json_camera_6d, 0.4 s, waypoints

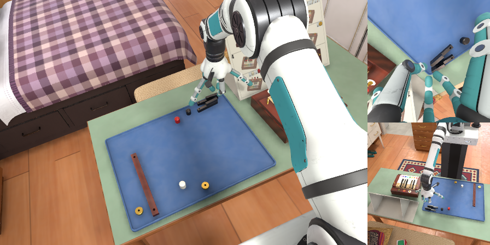R 123 -120 1027, 14 63 76, -31 -70 64, 21, tips 0 -18 147, 112 -36 129, 11 15 147, -11 15 147, -112 -36 129. Base. Camera 826, -13 -63 -77
{"arm": {"position": [0.123, -0.120, 1.027], "rotation": [-0.940, 0.326, -0.102, -0.313, -0.705, 0.636], "gripper": 0.021, "thumb": [0.000, -0.018, 0.147], "index": [0.112, -0.036, 0.129], "middle": [0.011, 0.015, 0.147], "ring": [-0.011, 0.015, 0.147], "little": [-0.112, -0.036, 0.129]}, "base": [0.000, 0.000, 0.000]}

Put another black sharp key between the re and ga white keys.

{"arm": {"position": [0.092, -0.104, 1.052], "rotation": [-0.877, 0.433, -0.207, -0.461, -0.644, 0.610], "gripper": 0.021, "thumb": [0.000, -0.018, 0.147], "index": [0.112, -0.036, 0.129], "middle": [0.010, 0.014, 0.147], "ring": [-0.011, 0.015, 0.147], "little": [-0.112, -0.036, 0.130]}, "base": [0.000, 0.000, 0.000]}
